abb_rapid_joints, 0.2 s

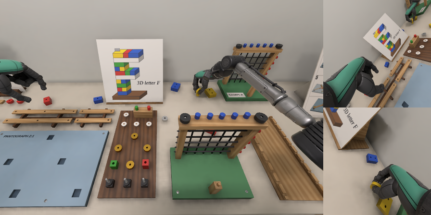R joints 72 29 -53 59 66 -58 -15, 702 -185 801, 0 0 -100, 84 55 0, 2, tips 15 37 124, 23 55 125, 5 54 125, -10 40 60, -21 39 54. L joints 15 61 22 110 80 -79 -15, 499 399 961, 13 -6 -99, -89 43 -14, 23, tips 16 -20 124, 15 -73 126, 6 -43 74, -10 -40 66, -21 -39 60. Torso joints 191. Base. Head 0 35. Camera 171 0 1237, 69 0 -72, 0 -100 0
T_ROB_R: MoveAbsJ [71.7,29.3,-52.6,59.2,66.1,-58.3,-15.3], vmax, fine, tool0;
T_ROB_R: g_MoveTo 2.0;
T_ROB_R: Set_thumb [15.2,37.5,123.9];
T_ROB_R: Set_index [23.2,55.0,125.2];
T_ROB_R: Set_middle [5.2,53.9,125.0];
T_ROB_R: Set_ring [-9.7,40.3,59.7];
T_ROB_R: Set_little [-20.9,39.5,54.0];
T_ROB_L: MoveAbsJ [15.1,61.0,22.1,109.6,79.9,-78.5,-15.3], vmax, fine, tool0;
T_ROB_L: g_MoveTo 23.1;
T_ROB_L: Set_thumb [15.6,-20.1,124.1];
T_ROB_L: Set_index [15.3,-73.2,125.7];
T_ROB_L: Set_middle [6.2,-43.2,73.9];
T_ROB_L: Set_ring [-10.1,-39.7,66.4];
T_ROB_L: Set_little [-21.5,-39.3,59.7];
Set_torso [190.6];
Set_base [0.0,0.0,0.0];
Set_head [0.1,35.3];

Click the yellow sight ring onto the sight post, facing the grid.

T_ROB_R: MoveAbsJ [72.5,29.7,-52.2,60.2,66.1,-59.8,-14.6], vmax, fine, tool0;
T_ROB_R: g_MoveTo 0.0;
T_ROB_R: Set_thumb [17.3,59.9,114.9];
T_ROB_R: Set_index [21.2,43.9,120.5];
T_ROB_R: Set_middle [5.0,43.0,119.1];
T_ROB_R: Set_ring [-9.8,40.9,57.9];
T_ROB_R: Set_little [-20.7,39.3,52.3];
T_ROB_L: g_MoveTo 23.0;
T_ROB_L: Set_thumb [15.7,-19.7,124.2];
T_ROB_L: Set_index [15.3,-72.9,125.7];
T_ROB_L: Set_middle [6.2,-43.5,73.8];
T_ROB_L: Set_little [-21.3,-39.3,59.8];
Set_base [0.0,-0.1,0.0];
